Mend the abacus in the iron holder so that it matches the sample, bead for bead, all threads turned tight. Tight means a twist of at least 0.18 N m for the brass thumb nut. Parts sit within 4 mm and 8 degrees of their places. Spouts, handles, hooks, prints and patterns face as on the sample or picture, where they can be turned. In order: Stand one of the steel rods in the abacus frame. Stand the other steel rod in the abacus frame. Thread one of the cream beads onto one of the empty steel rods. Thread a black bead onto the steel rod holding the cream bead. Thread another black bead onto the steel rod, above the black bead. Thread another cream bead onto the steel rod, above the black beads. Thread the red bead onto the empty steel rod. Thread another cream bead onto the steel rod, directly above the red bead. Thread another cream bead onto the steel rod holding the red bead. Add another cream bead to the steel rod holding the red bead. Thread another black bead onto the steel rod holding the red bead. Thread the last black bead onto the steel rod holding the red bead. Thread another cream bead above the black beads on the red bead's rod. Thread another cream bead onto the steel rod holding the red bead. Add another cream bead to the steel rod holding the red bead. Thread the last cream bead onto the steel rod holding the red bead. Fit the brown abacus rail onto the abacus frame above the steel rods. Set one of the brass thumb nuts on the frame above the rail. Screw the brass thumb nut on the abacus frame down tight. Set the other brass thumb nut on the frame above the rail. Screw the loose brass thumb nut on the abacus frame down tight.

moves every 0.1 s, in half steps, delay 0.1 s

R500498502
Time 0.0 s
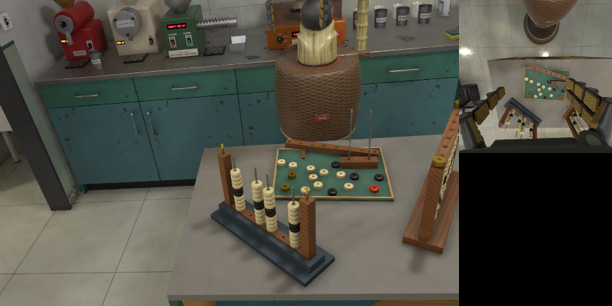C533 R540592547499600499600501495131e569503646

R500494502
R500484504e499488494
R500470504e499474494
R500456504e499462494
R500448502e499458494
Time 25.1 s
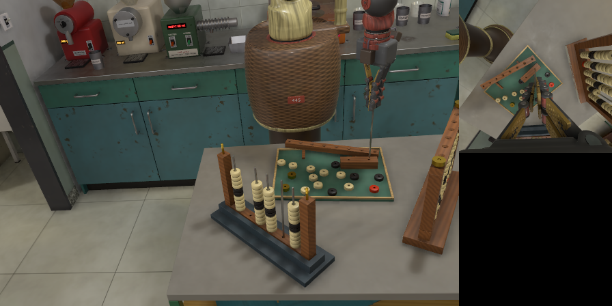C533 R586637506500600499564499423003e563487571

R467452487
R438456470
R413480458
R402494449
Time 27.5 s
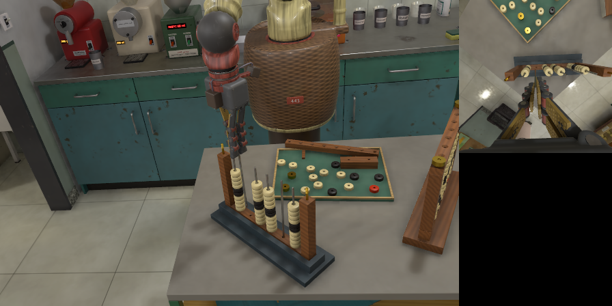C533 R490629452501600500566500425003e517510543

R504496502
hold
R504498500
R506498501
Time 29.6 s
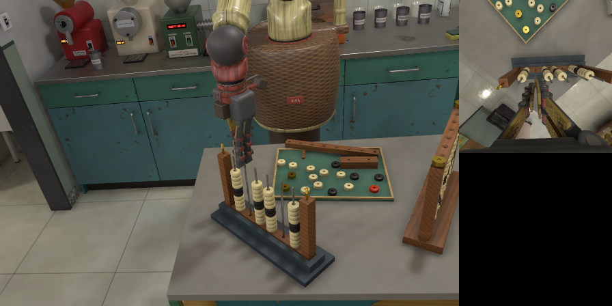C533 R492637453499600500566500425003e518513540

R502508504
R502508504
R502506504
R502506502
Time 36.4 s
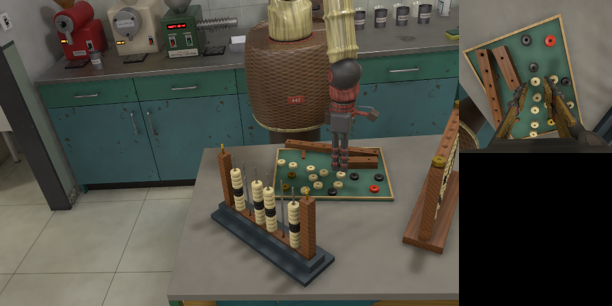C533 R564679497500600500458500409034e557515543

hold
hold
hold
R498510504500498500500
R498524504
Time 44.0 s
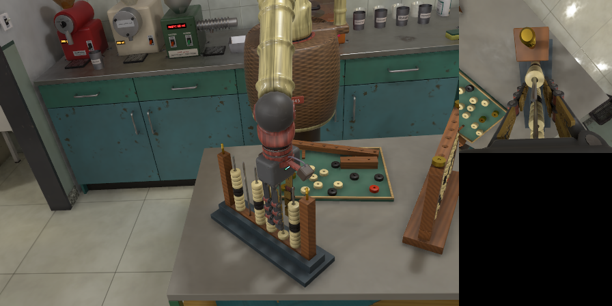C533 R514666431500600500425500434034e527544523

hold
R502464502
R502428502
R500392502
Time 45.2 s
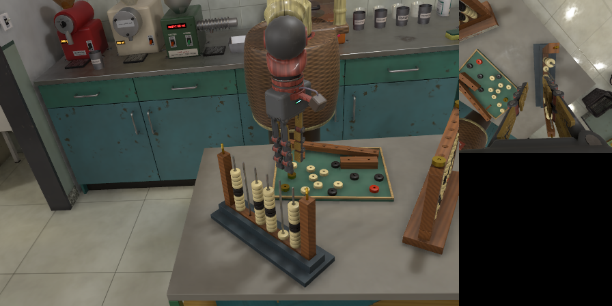C533 R526633444500600499425499433034e536512538

R569552578
R565556576
R563560578
R563560578
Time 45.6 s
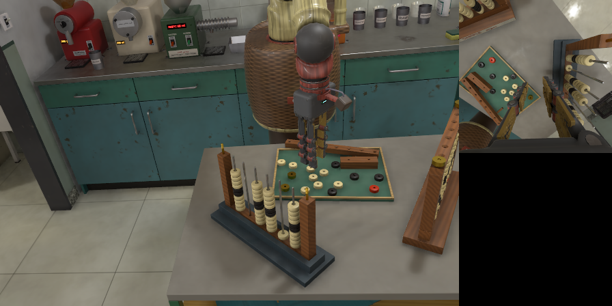C533 R541646460499600500425499434034e543508542

R564560576
R564562574
R562564574
R560566574
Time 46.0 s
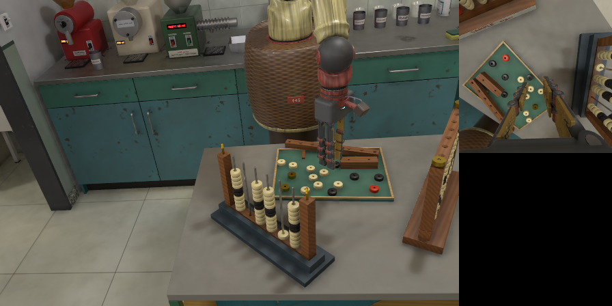C533 R553657473500600500425499433034e549509544

R560566572
R556562567
R551554561
R538542548
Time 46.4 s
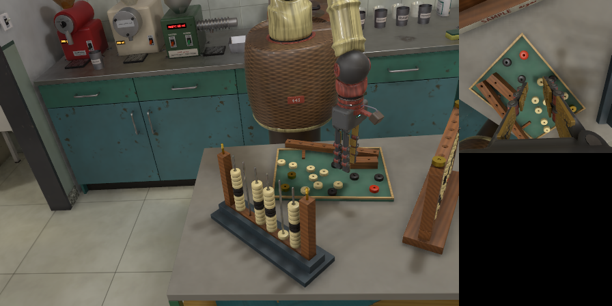C533 R567672487500600500425500433034e557514544

R525528532
R511512517
hold
R498496502
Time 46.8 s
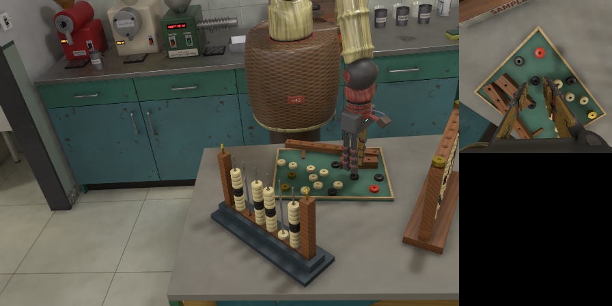C533 R573679494500600500425500433034e562517543

hold
R498498502
R498512502500498500500
R498524502500496500500
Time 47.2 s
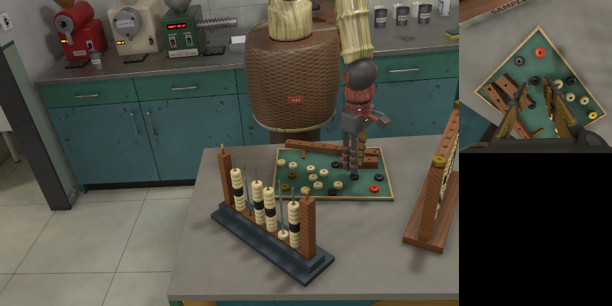C533 R573679494500600500425500433034e562517543

R498530502
R498524500
R498522504
R498516504498500500485
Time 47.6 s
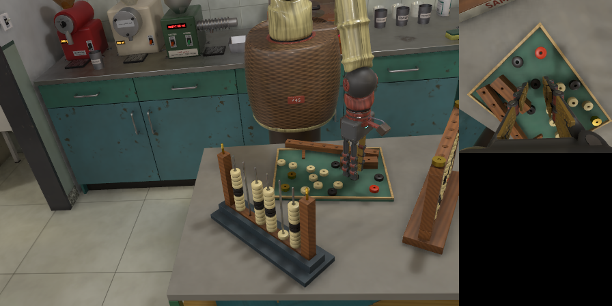C533 R573685494500600501427500432034e563522541

R498510504498504500500
R498502502500508500500
hold
hold
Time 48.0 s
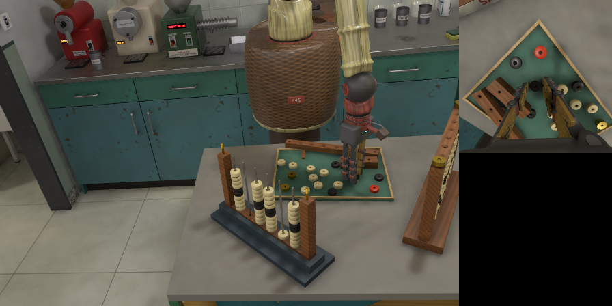C533 R573688494500600500425500434034e563524539

hold
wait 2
R498496502500500500493
R498496502500500500504
hold
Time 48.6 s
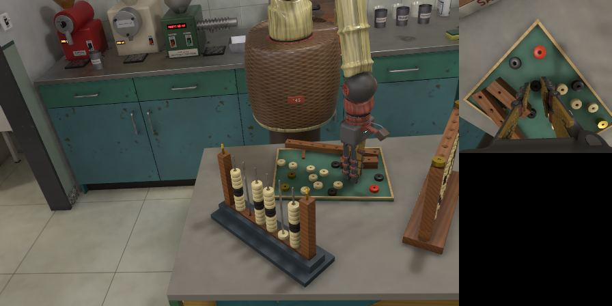C533 R573688494500600500424500435024e563524539

hold
hold
hold
Re502498482
Re502498482
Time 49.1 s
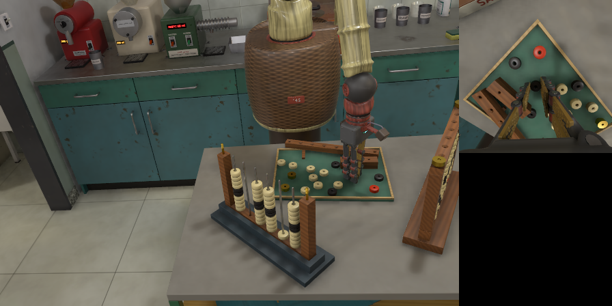C533 R573688494500600500424500435024e563524539

hold
hold
R498496502
R496492502
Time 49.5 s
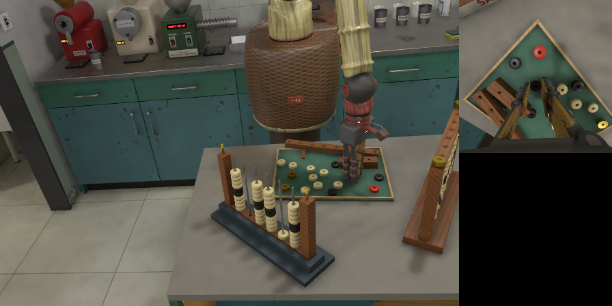C533 R573688494500600500424500435024e563523538

R494468499
R492440495
R482416482
R467410469
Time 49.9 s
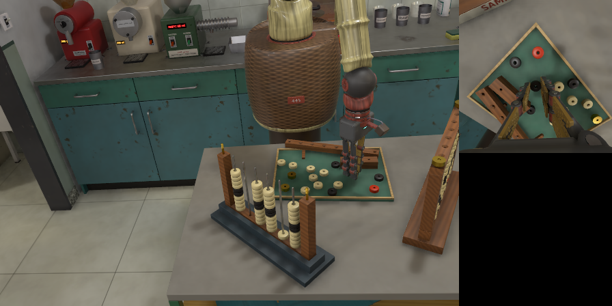C533 R572680493500600500424500435024e561516542

R452416452
R443428443
R438438434500500500500
R434444434
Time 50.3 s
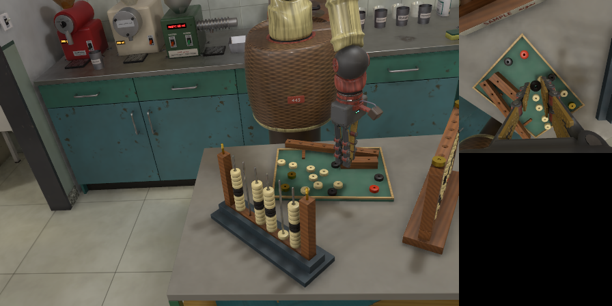C533 R562664483500600500424500435024e553509544

R434444434
R434444434498498500500
R434442434
R434444434
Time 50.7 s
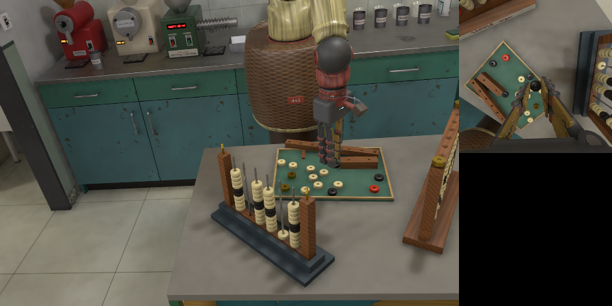C533 R548653468501600500425500434024e544508542

R434444434
R434444434
R434444434
R432444434
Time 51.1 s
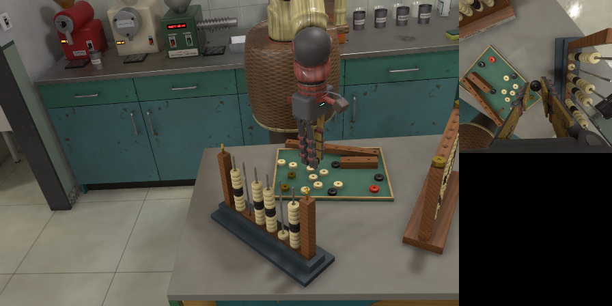C533 R534642454500600500425500434024e537510539

R434444434
R434444434500498500500
R439450440
R446456447
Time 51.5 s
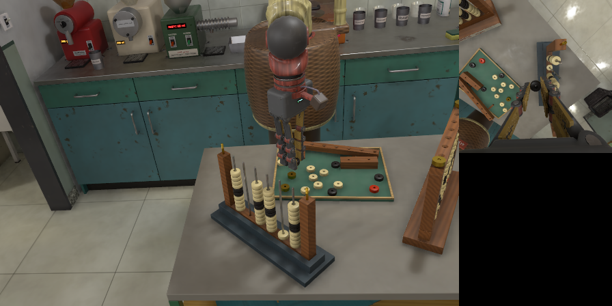C533 R520631440501600501425501434024e531516534

R459464462
R472474475
R487484489
hold
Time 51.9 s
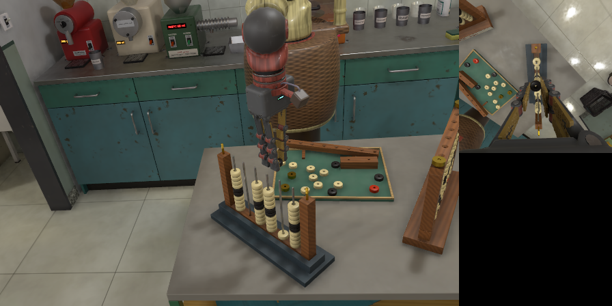C533 R512625433501600501425501434024e528520532

hold
hold
hold
hold
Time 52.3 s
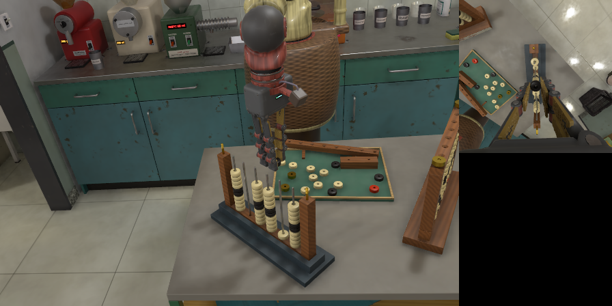C533 R512624432500600500425500434024e528520532

R500498504
R502498504
hold
hold
hold
